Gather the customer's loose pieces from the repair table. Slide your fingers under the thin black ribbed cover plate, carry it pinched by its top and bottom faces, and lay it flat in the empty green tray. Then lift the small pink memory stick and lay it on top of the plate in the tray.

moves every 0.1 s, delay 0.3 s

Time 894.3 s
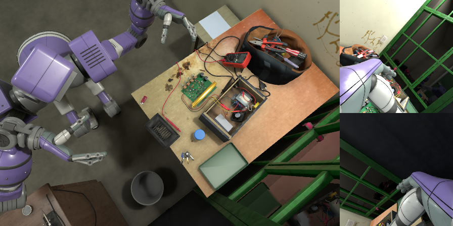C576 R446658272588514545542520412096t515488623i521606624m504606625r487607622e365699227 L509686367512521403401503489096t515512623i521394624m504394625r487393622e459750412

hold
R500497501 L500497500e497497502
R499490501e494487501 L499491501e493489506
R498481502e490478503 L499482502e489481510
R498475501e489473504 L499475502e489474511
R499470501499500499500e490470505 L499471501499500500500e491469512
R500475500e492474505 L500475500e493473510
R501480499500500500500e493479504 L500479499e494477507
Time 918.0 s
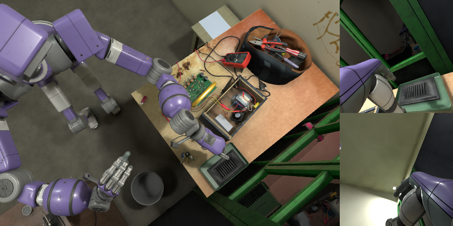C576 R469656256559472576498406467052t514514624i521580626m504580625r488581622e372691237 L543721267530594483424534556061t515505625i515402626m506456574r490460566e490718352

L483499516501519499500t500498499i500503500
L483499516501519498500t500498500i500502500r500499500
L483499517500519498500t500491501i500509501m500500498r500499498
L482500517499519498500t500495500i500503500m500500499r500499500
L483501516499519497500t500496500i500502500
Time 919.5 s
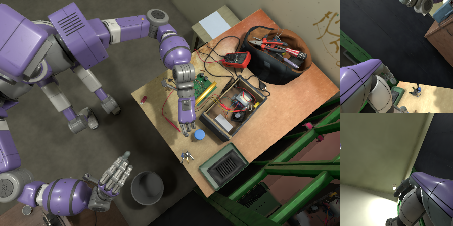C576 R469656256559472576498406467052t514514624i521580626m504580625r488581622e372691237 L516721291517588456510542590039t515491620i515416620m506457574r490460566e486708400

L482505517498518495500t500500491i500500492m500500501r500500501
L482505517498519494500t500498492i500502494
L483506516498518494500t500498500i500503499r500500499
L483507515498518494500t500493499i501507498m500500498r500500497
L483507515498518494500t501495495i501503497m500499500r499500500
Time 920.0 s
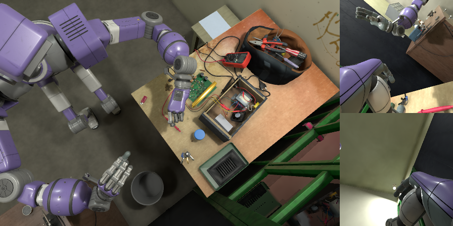C576 R469656256559472576498406467052t514514624i521580626m504580625r488581622e372691237 L505724301510584447546543577035t515488611i515420611m506457574r490460566e479716403

L483507516498518493500t501498494m500500501r500500501
L483507516498518493500t500500496i500500498m500500501
L483507515498518494500t500498499i500501499
L484508514498518493500i500504499m500500499r500500499
L485509514498517493500t500499500i500502500m500501500r500501500
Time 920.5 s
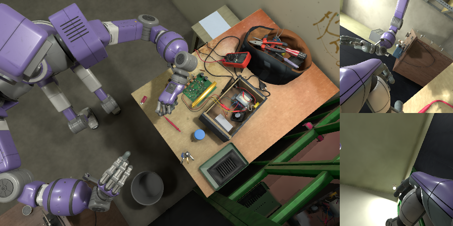C576 R469656256559472576498406467052t514514624i521580626m504580625r488581622e372691237 L497727308503581442570540559028t516483607i516424608m506456574r490460566e475721403

L484509514498517493500t500499500i500501500m500501500r500500499
L484509514499517493500t501495499i501504499m500500498r500500499
L485508513499517493500t501496500i501504500m500499500r500499500
L486509513498518493500r500500501
L486509513498518493500t500498500i500502501
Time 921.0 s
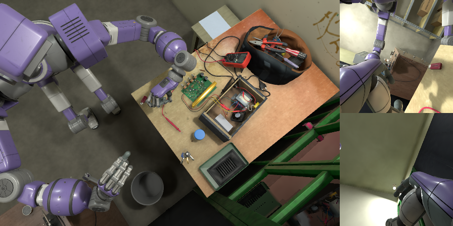C576 R469656256559472576498406467052t514514624i521580626m504580625r488581622e372691237 L488731316494579439590531532022t516480606i517427607m506457574r490460565e473723404

L486510513498518492500t500500499i500501500
L487510512499517492500t500496499i500505499m500500498r500500498
L488511511499517493500t500501500i500501500m500501500r499500500e502495503
L488511511499517493500t500497500i500503499m500500499r500500499e505489506
L488511511498517493500t500500501i499498501m500500501r500500501e506484509
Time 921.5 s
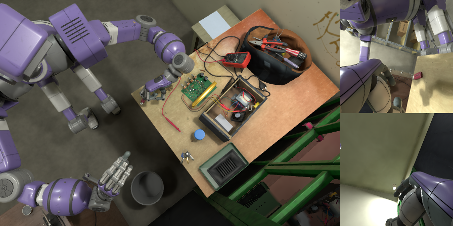C576 R468656256559472576498406467052t514514624i521580626m504580625r488581622e372691237 L481736322486578439598518500017t517476606i517432607m506456574r490460566e473723405

L488511510498517493500e507481509
L489512509498517493500e508480507
L491511508499515494500i500499500
L494508506499511495500
L496505504499508497500
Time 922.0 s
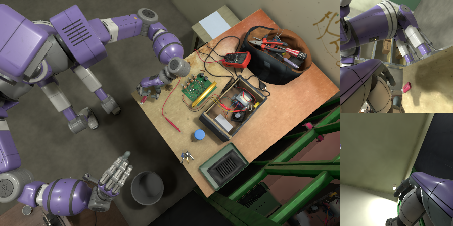C576 R468655256559472576498406467052t514514624i521580626m504580625r488581622e372691237 L474742328477578442595505470016t517475607i517432608m506456574r490460566e476715408

hold
L499501501
hold
hold
L500500499
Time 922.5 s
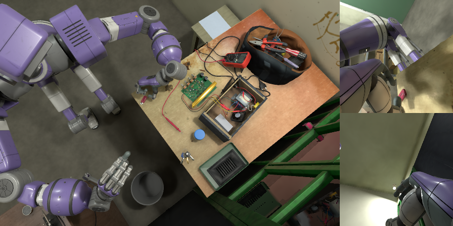C576 R469656256559472576498406467052t514514624i521580626m504580625r488581622e372691237 L472744330474579444591500458016t517475607i517431608m506456574r490460566e476714408

L499501498
L499503497
L498504496
L498504496
L497503496
L498503496
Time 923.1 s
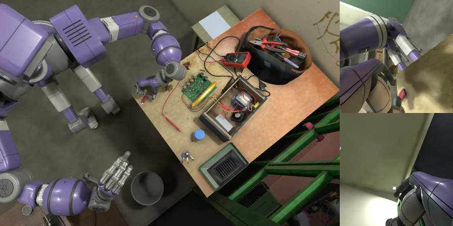C576 R469656256559472576498406467052t514514624i521580626m504580625r488581622e372691237 L471745329474579444591500458016t517475607i517431608m506456574r490460566e477714408

L498503495
L498504496
L498504496
L498504496
L499504497
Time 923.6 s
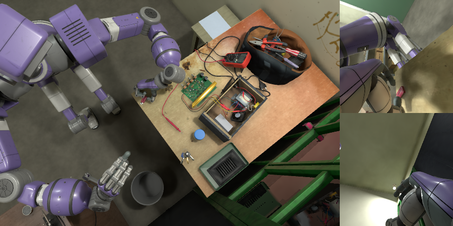C576 R469656256559472576498406467052t514514624i521580626m504580625r488581622e372691237 L470747327474579444591500458016t517475607i517431608m506456574r490460566e477714407

L499504499
L499505499
L499505499
L500505499
L500500500
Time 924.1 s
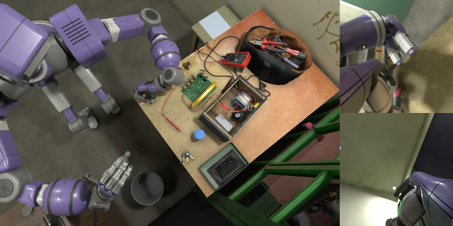C576 R469656256559472576498406467052t514514624i521580626m504580625r488581622e372691237 L469749326474579444591500458016t517475607i517431608m506456574r490460566e477715406

hold
hold
hold
hold
hold
